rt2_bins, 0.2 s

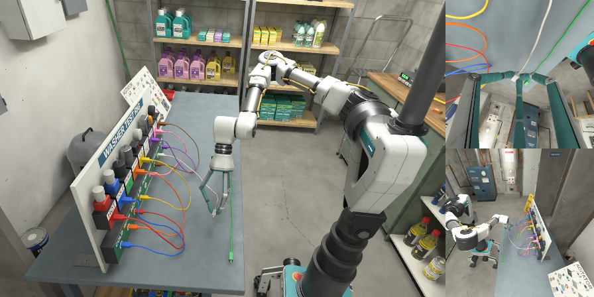R 471 32 88, -4 51 -86, -100 0 5, 5, tips 0 -20 197, 3 1 199, -4 1 199. Base. Camera 395 642 783, 10 -81 -57, -99 -16 6

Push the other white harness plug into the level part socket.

0 141 113 147 127 127 99 191 128 128 128 128 128 128 128 128 128 128 128 128
